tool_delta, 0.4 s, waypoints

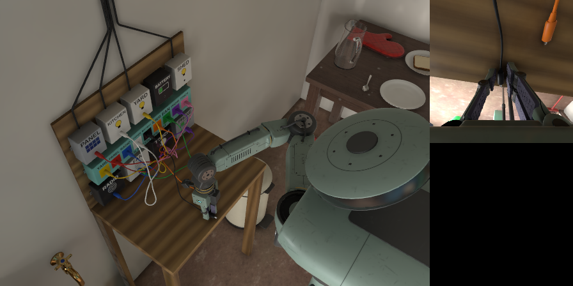R -26 1230 722, 7 100 -4, 46 0 89, 21. Base. Camera 1250, 0 77 64, 100 0 0

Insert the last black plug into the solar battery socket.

R500500501500500500479 B500500500
